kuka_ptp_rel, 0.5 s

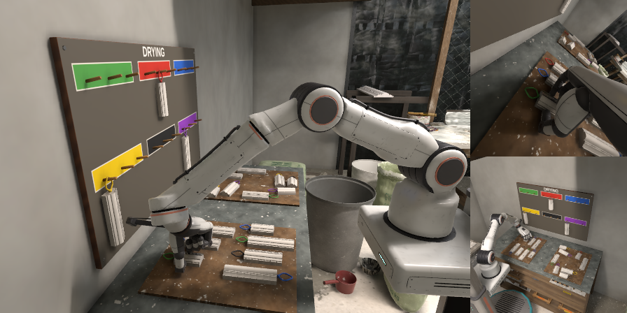R joints -13 58 72 -61 82 104, 714 12 789, -1 -1 -100, -10 -100 1, 24, tips 23 34 155, 24 98 156, 9 62 96, -14 57 85, -30 57 77. Torso joints 534. Base. Camera 490 741 1382, 9 -94 -32, -100 -9 -1

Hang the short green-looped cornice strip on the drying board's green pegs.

PTP_REL {A1 1.35, A2 -6.79, A3 5.14, A4 3.63, A5 -3.93, A6 -0.56}
GRIP(9.3)
SET_middle({middle_x 0.0, middle_y 2.1, middle_z -4.6})
SET_ring({ring_x -0.3, ring_y 2.0, ring_z -4.1})
SET_little({little_x -0.9, little_y 1.6, little_z -4.0})
